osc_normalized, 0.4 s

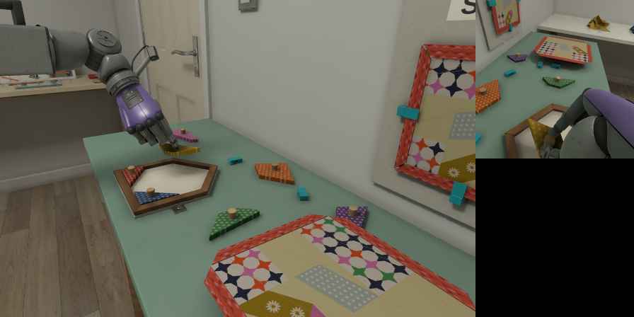R 673 209 83, 47 13 -87, 8 -99 -10, 0, tips 16 36 122, 16 60 122, 7 33 74, -8 30 66, -17 31 59. Base. Camera 619 -396 299, 29 87 -40, 95 -32 0

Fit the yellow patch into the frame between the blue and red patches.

[-0.229, -0.145, 0.002, 0.019, 0.005, -0.440, 0.99, 0.000, 0.000, 0.000, 0.000, 0.000, 0.000, 0.000, 0.000, 0.000, 0.000, 0.000, 0.000, 0.000, 0.000, 0.000, 0.000, 0.000, 0.000]
